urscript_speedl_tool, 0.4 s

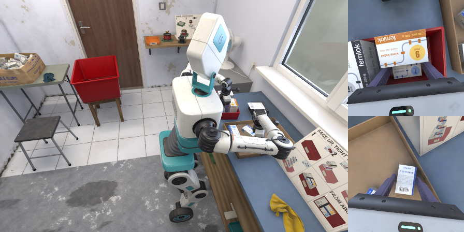R 591 933 721, 31 94 -16, -48 0 -88, 73. L 425 934 1085, 16 99 0, 1 0 -100, 93. Base. Camera 955, 1 68 73, 100 -1 0

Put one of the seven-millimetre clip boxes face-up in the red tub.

speedl(in_tool([0.000, 0.000, 0.000, 0.00, 0.00, 0.00]), a=5) # right
rq_move(158) # right
speedl(in_tool([0.001, 0.000, 0.000, 0.01, 0.00, -0.02]), a=5) # left
rq_move(40) # left
set_base([0.000, 0.000, 0.000])
